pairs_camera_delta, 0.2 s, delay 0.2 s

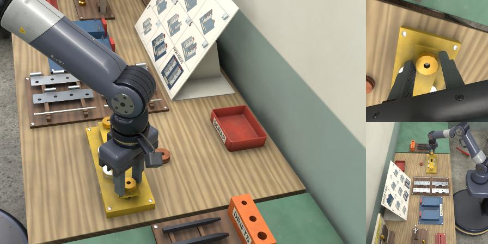R -108 121 872, -10 77 64, -63 45 -64, 37. Base. Camera 719, 10 -77 -64

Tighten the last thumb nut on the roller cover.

position x=+1 y=+0 z=+0 rotation rx=+5.7 ry=-42.5 rz=-35.2
